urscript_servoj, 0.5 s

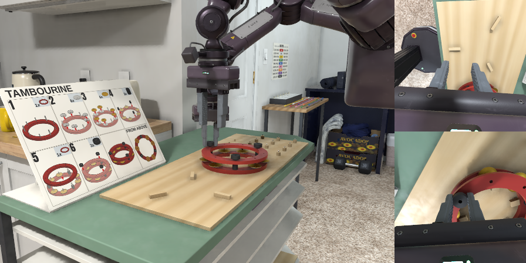R joints 109 2 -133 78 -51 26 -144, 539 -28 65, 0 0 -100, -74 -67 0, 24. L joints 140 55 -134 129 -74 20 -121, 381 244 195, 0 0 -100, 99 -12 0, 40. Torso joints 770. Base. Camera 24 887 334, 51 -83 -22, -85 -52 0
servoj([1.8963, 0.0311, -2.3269, 1.3568, -0.8888, 0.4589, -2.5147]) # right
rq_move(198) # right
servoj([2.4505, 0.9650, -2.3315, 2.2490, -1.2865, 0.3575, -2.1092]) # left
rq_move(163) # left
set_torso([0.770])
set_base([0.000, 0.000, 0.0000])

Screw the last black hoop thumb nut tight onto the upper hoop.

servoj([1.8250, 0.0708, -2.2103, 1.3205, -1.0196, 0.3861, -2.0425]) # right
rq_move(217) # right
set_base([0.000, 0.000, 0.0005])
